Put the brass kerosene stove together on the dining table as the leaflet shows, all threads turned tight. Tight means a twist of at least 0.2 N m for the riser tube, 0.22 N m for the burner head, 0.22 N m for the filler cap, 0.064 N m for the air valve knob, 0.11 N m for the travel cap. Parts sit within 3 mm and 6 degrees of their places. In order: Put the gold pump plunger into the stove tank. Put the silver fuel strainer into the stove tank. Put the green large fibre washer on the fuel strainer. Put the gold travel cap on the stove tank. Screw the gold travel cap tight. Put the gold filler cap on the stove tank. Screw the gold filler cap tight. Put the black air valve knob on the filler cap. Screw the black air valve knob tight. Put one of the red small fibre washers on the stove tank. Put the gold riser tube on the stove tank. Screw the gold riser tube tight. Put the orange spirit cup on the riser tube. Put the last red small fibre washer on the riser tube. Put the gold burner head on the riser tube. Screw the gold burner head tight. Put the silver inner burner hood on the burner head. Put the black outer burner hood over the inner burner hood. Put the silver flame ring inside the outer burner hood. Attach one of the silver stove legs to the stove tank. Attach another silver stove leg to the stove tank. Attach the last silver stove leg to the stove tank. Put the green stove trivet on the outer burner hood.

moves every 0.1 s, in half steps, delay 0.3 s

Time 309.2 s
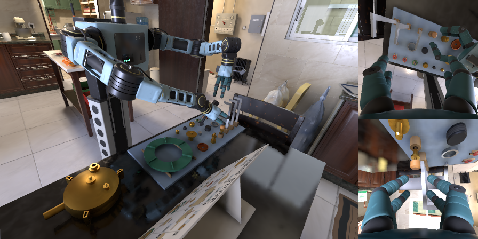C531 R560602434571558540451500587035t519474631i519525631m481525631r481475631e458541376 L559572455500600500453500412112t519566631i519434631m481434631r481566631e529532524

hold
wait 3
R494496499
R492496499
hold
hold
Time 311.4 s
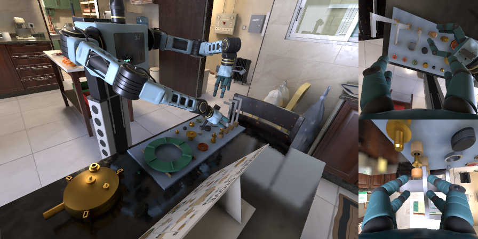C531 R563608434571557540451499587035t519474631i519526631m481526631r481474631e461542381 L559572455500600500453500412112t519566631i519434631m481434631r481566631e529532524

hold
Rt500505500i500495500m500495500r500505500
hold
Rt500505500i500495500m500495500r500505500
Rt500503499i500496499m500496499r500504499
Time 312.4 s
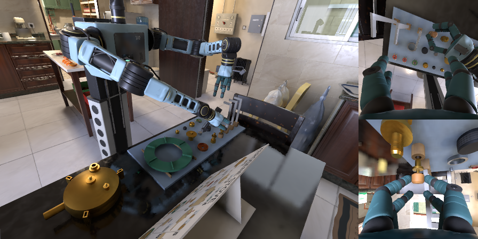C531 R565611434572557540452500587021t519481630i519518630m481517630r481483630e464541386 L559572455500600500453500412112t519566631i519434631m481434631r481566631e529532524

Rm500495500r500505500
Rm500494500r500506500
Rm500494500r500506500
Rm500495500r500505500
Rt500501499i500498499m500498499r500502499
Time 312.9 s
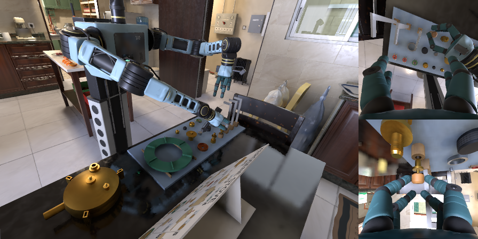C531 R565611434572557540452500587024t519479631i519520631m481512631r481488631e464541386 L559572455500600500453500412112t519566631i519434631m481434631r481566631e529532524

Rt500505499i500493498m500495497r500506497
Rt500505500i500495500m500497500r500503500
Rt500499500i500500501m500499500r500501500
Rt500502499i500495498m500495498r500505498
Rt500505498i500489496m500490495r500510495
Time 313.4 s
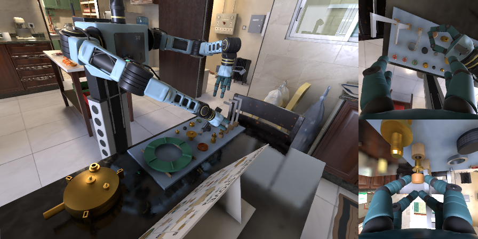C531 R565611434572557540452500587021t519481631i519518631m481507631r481493631e464541386 L559572455500600500453500412112t519566631i519434631m481434631r481566631e529532524

Rt500508497i500487494m500487493r500513493
Ri500489496m500488494r500512494
Rt500508498i500488496m500487494r500513494
hold
hold
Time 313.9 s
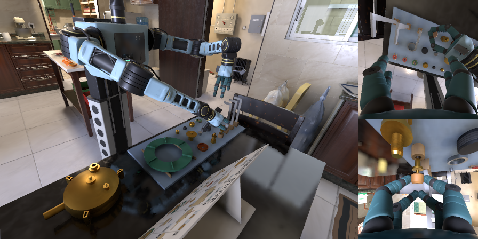C531 R565611434572557540452500587019t519481630i519516630m481506630r481494631e464541386 L559572455500600500453500412112t519566631i519434631m481434631r481566631e529532524

hold
R494488501
R494476501
R494452501
R490432501
R476410499
R457398498
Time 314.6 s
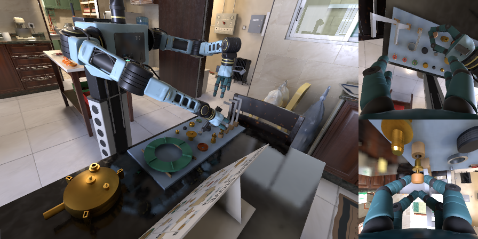C531 R565609434572557540451500587019t519482631i519517631m481506631r481494631e464540385 L559572455500600500453500412112t519566631i519434631m481434631r481566631e529532524

R432400493
R416410492e443472423
R410428490e442476431
R416444492
R435464495
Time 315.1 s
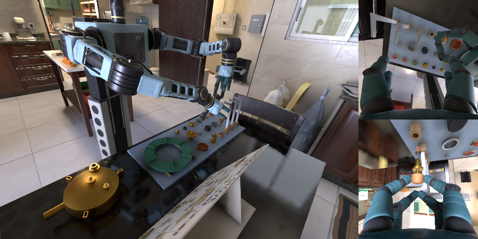C531 R560592434572557539452500588019t519482631i519517631m481506631r481494631e458536374 L559572455500600500453500412112t519566631i519434631m481434631r481566631e529532524

R455478498
R474490500
hold
hold
hold
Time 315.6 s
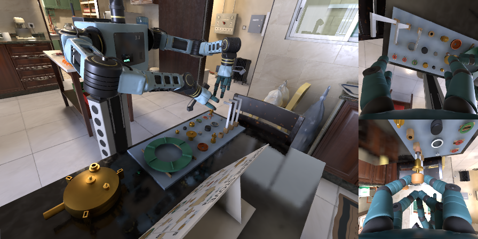C531 R545581432572557540452500588019t519482631i519517631m481506631r481494631e447533362 L559572455500600500453500412112t519566631i519434631m481434631r481566631e529532524

hold
hold
B500499497
B500495488
B501491476
B501486464
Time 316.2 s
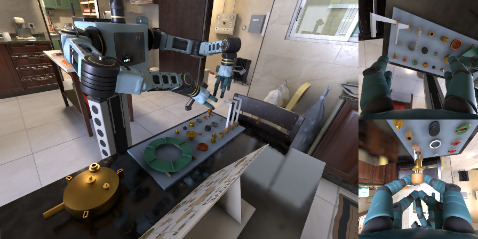C531 R543581431572557540452500587019t519482631i519517631m481506631r481494631e446533361 L559572454500600500453500412112t519566631i519434631m481434631r481566631e529532524

B500481453
B500477443
B500474435
B500472430
R496498503 B500471427
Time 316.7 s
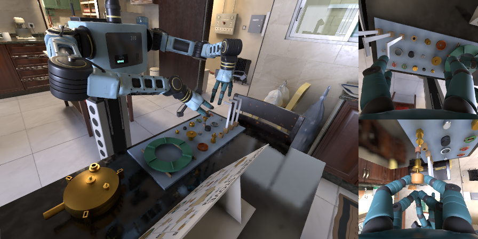C531 R533581409576557530463500593019t519482631i519517631m481506631r481494631e431533354 L552573430500600500442500419112t519566631i519434631m481434631r481566631e531532506

B500471425
B500471425
B500472428
B500474434
B500477442
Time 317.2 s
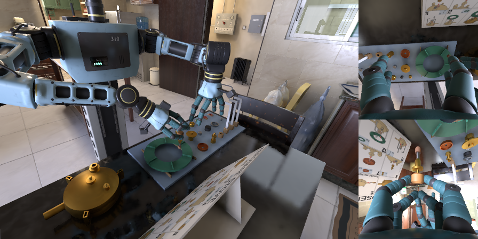C531 R503581367582557509490499599019t519482631i519517631m481506631r481494631e390533342 L526573382500600500422500438112t519566631i519434631m481434631r481566631e527532462

B501481451
B501485461
B500489473
B500494486
hold
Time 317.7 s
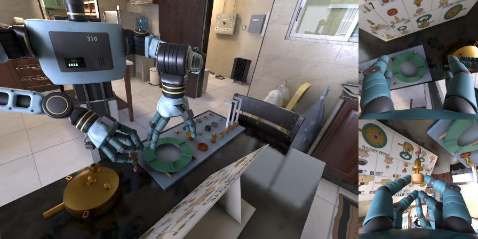C531 R469580340582557490512499599019t519482631i519517631m481506631r481494631e352533340 L495572349500600500410500457112t519566631i519434631m481434631r481566631e513532425

hold
hold
hold
hold
hold
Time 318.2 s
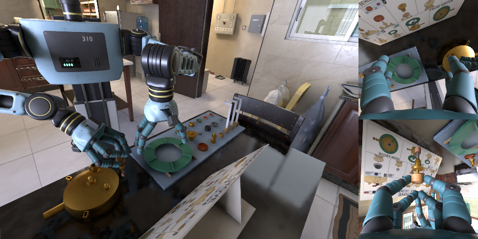C531 R464580337581557487516500599019t519482631i519517631m481506631r481494631e344533341 L490572345500600500408500460112t519566631i519434631m481434631r481566631e509532418

hold
hold
R498488502502500500500
R494476501504502499500
R484466500512508500500
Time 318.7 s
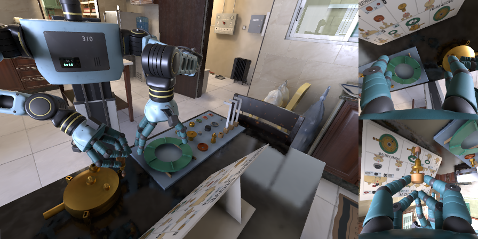C531 R464580336581557487516500599019t519482631i519517631m481506631r481494631e344533341 L490572345500600500408500460112t519566631i519434631m481434631r481566631e509532418

R471464498522512501500
R459478496532516500500
R450492491538520501500e458486502
R448506491542522500500
R448514491543524502500
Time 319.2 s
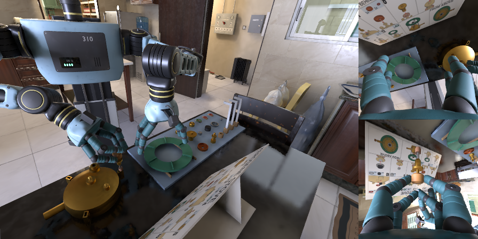C531 R461575336580558488521491597019t519482631i519517631m481506631r481494631e342531341 L490572345500600500408500460112t519566631i519434631m481434631r481566631e509532418

R453520492543524502500
R455522494543524504500
R457522494543524504500
R459524496543524504500
R461522495541526504500
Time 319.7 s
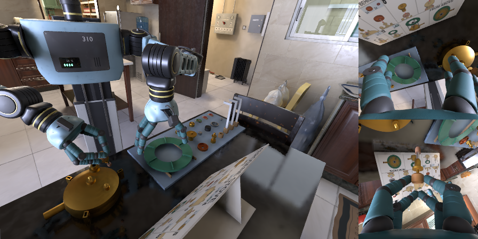C531 R450577334578562493537463585019t519482631i519517631m481506631r481494631e333530342 L490572345500600500408500460112t519566631i519434631m481434631r481566631e509532418

R461522493541526504500
R461522495541526506500e479504507
R463522495541526506500e479502507
R463520495539526507500e483502506
R465520493539528507500e483504506
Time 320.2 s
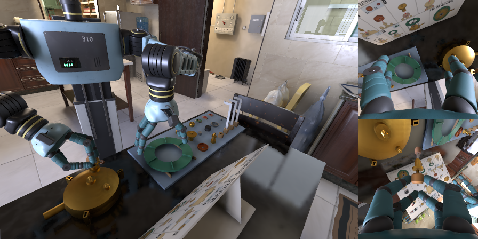C531 R442583332575566499552441562019t519482631i519517631m481506631r481494631e326532344 L490572345500600500408500460112t519566631i519434631m481434631r481566631e509532418

R464522491540528509500
R464522491540528509500
R464520491540528509500
R464520491540528509500
R464522489538528509500
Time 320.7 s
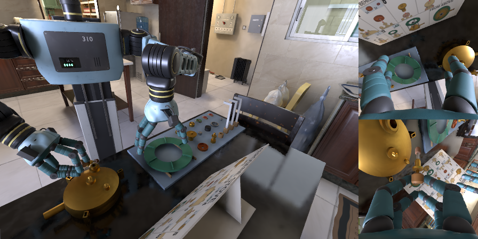C531 R434587330572569504565430531019t519482631i519517631m481506631r481494631e322533345 L490572345500600500408500460112t519566631i519434631m481434631r481566631e509532418

R464524489538528511500
R464524487538530511500
R464522485538530511500
R464522485538530511500
R465524483536530513500
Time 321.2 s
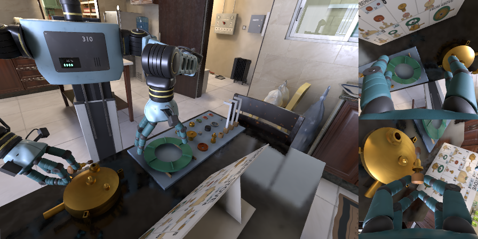C531 R427592328569572509573431496019t519482631i519517631m481506631r481494631e319534347 L490572345500600500408500460112t519566631i519434631m481434631r481566631e509532418

R463526481536530513500
R462526477536530513500
R460526475536532513500
R460528473534532513500
R460528471530528514500
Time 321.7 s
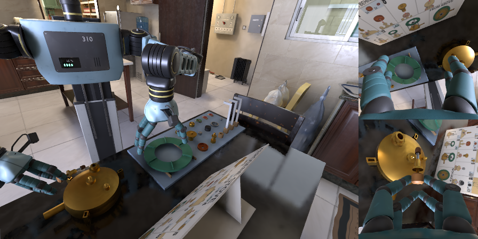C531 R419598324565575515573444462019t519482631i519517631m481506631r481494631e317535348 L490572345500600500408500460112t519566631i519434631m481434631r481566631e509532418

R462528471526524513500
R468524474519518509500
R475520479511512507500
R484512488
hold
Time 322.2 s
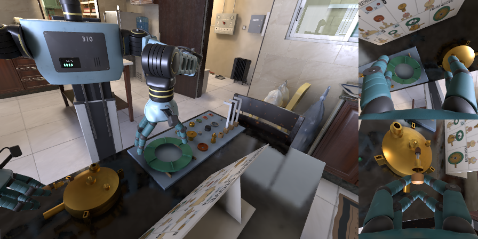C531 R411604318561577519567462436019t519482631i519517631m481506631r481494631e317536348 L490572345500600500408500460112t519566631i519434631m481434631r481566631e509532418

hold
R498498502500500500500
hold
hold
hold
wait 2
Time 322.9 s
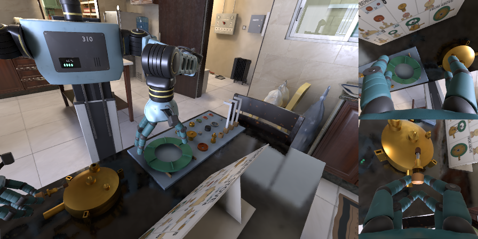C531 R408606315560577520566466433019t519482631i519517631m481506631r481494631e317537348 L490572345500600500408500460112t519566631i519434631m481434631r481566631e509532418

hold
hold
R502500502
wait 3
R495500497
R486502490
R472508476
R461514463502500500500
R449524451502498498500
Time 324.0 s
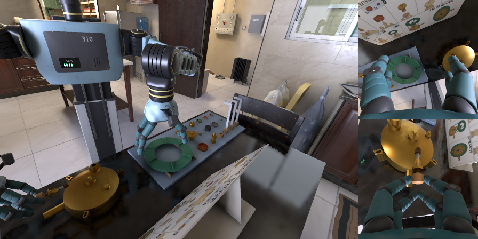C531 R408607315560577520566466433019t519482631i519517631m481506631r481494631e318537348 L490572345500600500408500460112t519566631i519434631m481434631r481566631e509532418

R442534445
R442550445
R449562455502498498500
R463570469
R479570483
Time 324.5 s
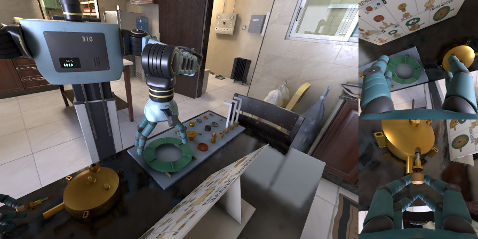C531 R400610307561576521566466433019t519482631i519517631m481506631r481494631e319540348 L490572345500600500408500460112t519566631i519434631m481434631r481566631e509532418

R494554497500498500500
R503534506
R505518507
hold
hold
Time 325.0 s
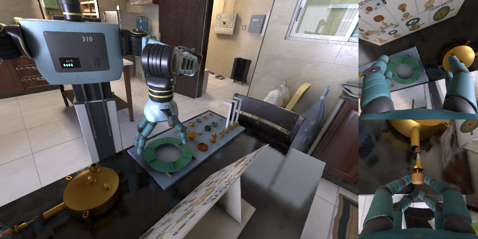C531 R393624300562575523566466433019t519482631i519517631m481506631r481494631e327548348 L490572345500600500408500460112t519566631i519434631m481434631r481566631e509532418

hold
hold
hold
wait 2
R501496504
R501496508
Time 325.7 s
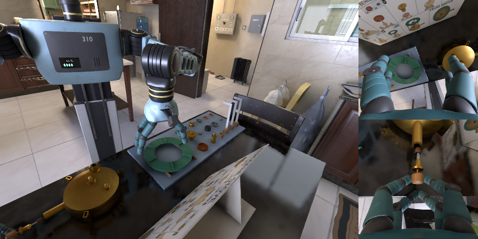C531 R393626300562575523567466434019t519482631i519517631m481506631r481494631e329549348 L490572345500600500408500460112t519566631i519434631m481434631r481566631e509532418

R504496512500502500500
R508498513
R510498513
R510498513
R510498513
R510498513
R512498512
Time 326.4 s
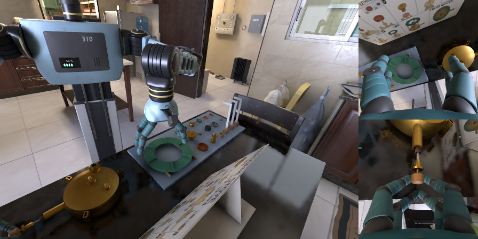C531 R394626302562575523566466433019t519482631i519517631m481506631r481494631e327549349 L490572345500600500408500460112t519566631i519434631m481434631r481566631e509532418

R510498513
R510496513
R510496513
R510498513
R512498512
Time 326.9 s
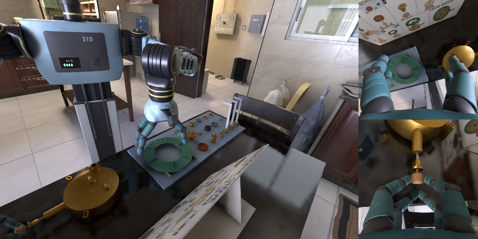C531 R397626304562575523566466433019t519482631i519517631m481506631r481494631e326548349 L490572345500600500408500460112t519566631i519434631m481434631r481566631e509532418

R512498512
R512498512
R510498515
R510498513
R510498513
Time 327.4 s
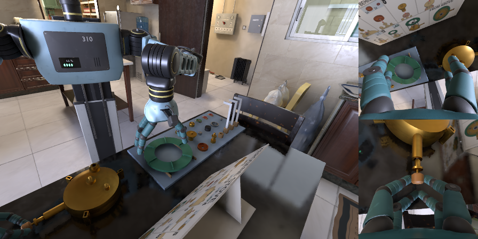C531 R399626306562575523566466433019t519482631i519517631m481506631r481494631e326548349 L490572345500600500408500460112t519566631i519434631m481434631r481566631e509532418

R512498512
R512498512t500508497i500489496
R510498511
R507498509
R500498502
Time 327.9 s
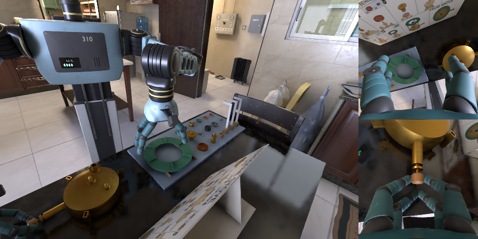C531 R401626309562575523566466433019t518482631i519516631m481506631r481494631e325548349 L490572345500600500408500460112t519566631i519434631m481434631r481566631e509532418

hold
hold
hold
hold
hold
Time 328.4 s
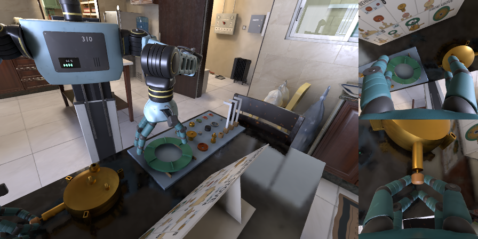C531 R402626309562575523566466433019t518482630i519517631m481506631r481494631e325548349 L490572345500600500408500460112t519566631i519434631m481434631r481566631e509532418

Rt500506498i500491497m500490495r500510495
Rt500502499i500497499m500496498r500504498
Rt500499500i500501500m500501500r500499500
Rt500497500i500503500m500503500r500497500
Rt500495500i500505500m500505500r500495500
Rt500489500i500511500m500518500r500482500
Rt500491500i500507500
Rt500498501i500504500r500486500
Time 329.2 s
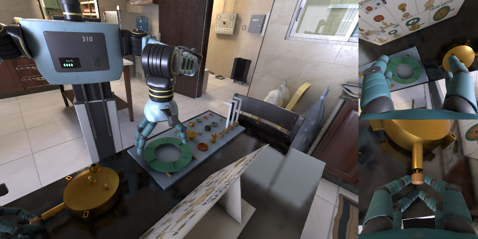C531 R402626309562575523566466433022t518480630i519518631m481508631r481493631e325548349 L490572345500600500408500460112t519566631i519434631m481434631r481566631e509532418

R498496502t500503501
R496488501m500503500
R492476499498496498500
R488468498483478492500
R488464498465454483500
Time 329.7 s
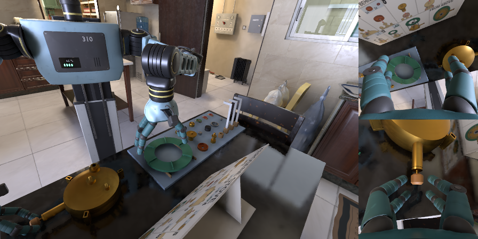C531 R402626309562575523566466433038t518472631i519526631m481525631r481475631e325548349 L490572345500600500408500460112t519566631i519434631m481434631r481566631e509532418

R490466499446428473500
R490470501431412467500
R494472503422402462500
R494474503420400461500
R497476506418400459500
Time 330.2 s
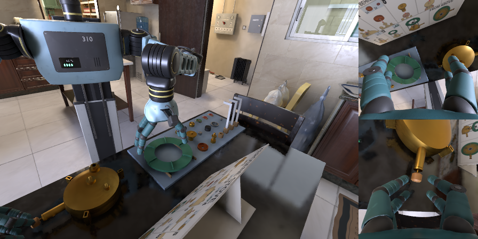C531 R400620308563574524575451456036t518474631i519526631m481526631r481474631e322546349 L490572345500600500408500460112t519566631i519434631m481434631r481566631e509532418

R499476508417400457500
R504480512415402455500
R506484513415402453500
R508488517415404453500
R513492518415406453500
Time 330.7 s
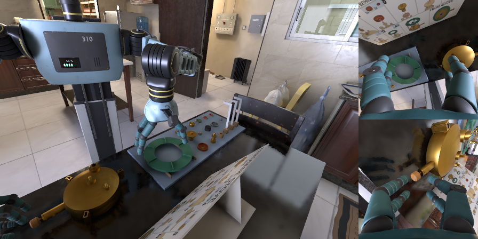C531 R399615309565571528556430545036t518474631i519526631m481526631r481474631e320548351 L490572345500600500408500460112t519566631i519434631m481434631r481566631e509532418

R515496520412406452500
R515498522412408450500
R517500524412408450500
R520502528414412451500
R533516536434434461500
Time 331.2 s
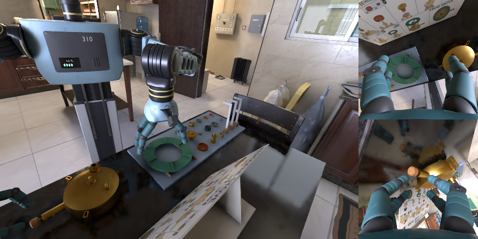C531 R401613312567566532484470594036t518474631i519526631m481526631r481474631e320551352 L490572345500600500408500460112t519566631i519434631m481434631r481566631e509532418

R545530546458460476500
R542538543480482489500
R530536530t500505500i500496500m500495500r500505500
R516524516498498498500t500506500i500495500
R507512507t500506500m500495500r500505500
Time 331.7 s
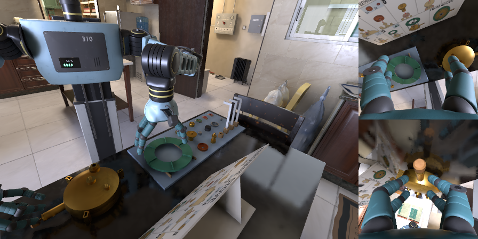C531 R407615318569563536436530570036t518474631i519526631m481526631r481474631e322555354 L490572345500600500408500460112t519566631i519434631m481434631r481566631e509532418

Ri500495500m500496500r500504500
Rt500504499i500495499m500495499r500505499
Rt500500499i500498500m500498500r500502500
Rt500505500i500496500m500496500r500504500
Rt501500500m500496500r500504500
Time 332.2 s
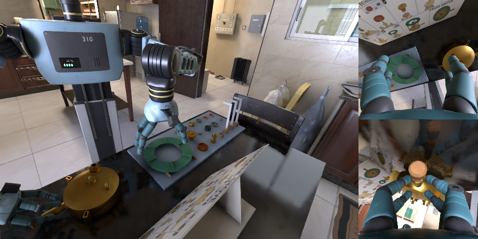C531 R411620322569563536434534567024t518481631i519521631m481521631r481479631e324558355 L490572345500600500408500460112t519566631i519434631m481434631r481566631e509532418

Rt500499500i500496500m500496500r500504500
Ri500499500m500496500r500505500
Ri500501500m500496500r500504500
Rm500496500r500504500
Rm500496500r500504500
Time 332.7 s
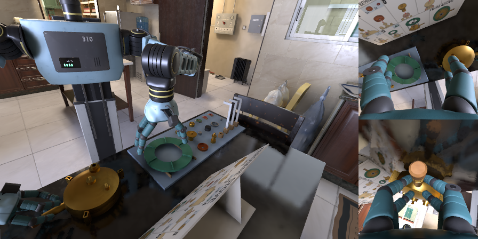C531 R411620322569563536434534567019t519482631i519517631m481515631r481484631e324558355 L490572345500600500408500460112t519566631i519434631m481434631r481566631e509532418

Rm500496500r500504500
Rm500496500r500504500
Rm500496500r500504500
Rm500496500r500504500
Rt500503499i500495498m500496498r500504498
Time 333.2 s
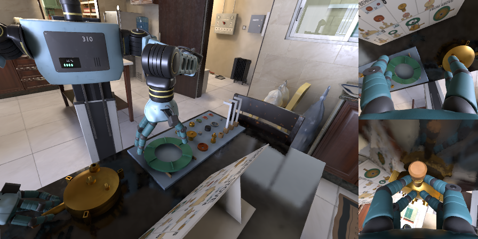C531 R411620322569563536434534567021t518481631i519518631m481510631r481490631e324558355 L490572345500600500408500460112t519566631i519434631m481434631r481566631e509532418

Rt500509497i500486495m500488494r500512494
Rt500504500i500496500m500497500r500503500
Rt500502500i500496499m500495498r500505498
Rt500507498i500488496m500487494r500513494
Rt500513494i500479490m500479487r500521487
Rr500521487
Rt500514495i500479490m500478488r500522488
Rt500513495
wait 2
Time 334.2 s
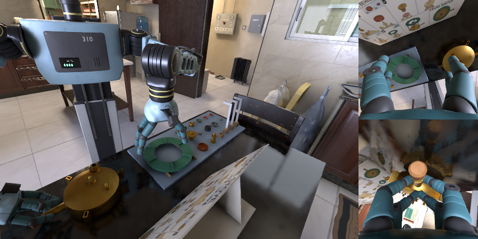C531 R411620322569563536434534567015t518484630i519515630m481505631r481495631e324558355 L490572345500600500408500460112t519566631i519434631m481434631r481566631e509532418

L501488508
L504476516t500494500i500506500m500506500r500494500
L516466542500494500500t500488500i500512500m500512500r500488500
L530462573500484500500t500488500i500512500m500512500r500488500e539482563
L545470609498472500500t500489500i500511500m500511500r500489500e552480598
L555482634498462502500t500489500i500511500m500511500r500489500e554482626
L559494647500454502500t500489500i500511500m500511500r500489500e547486647
L562502653501448504500t500489500i500511500m500511500r500489500e535480661
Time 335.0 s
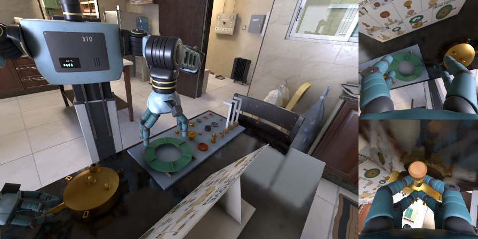C531 R411620322569563536434534567015t518484630i519515630m481505631r481495631e324558355 L492568350500600500410500457096t519555631i519444631m481444631r481556631e513530423

L562508653501444504500t500489500i500511500m500511500r500489500
L562512653501440504500t500489500i500511500m500511500r500489500
L562514655501436504500t500488500i500511500m500511500r500489500
L562514655501434504500t500488500i500512500m500512500r500488500
L560516655501432504500t500495500i500511500m500511500r500489500e439438660
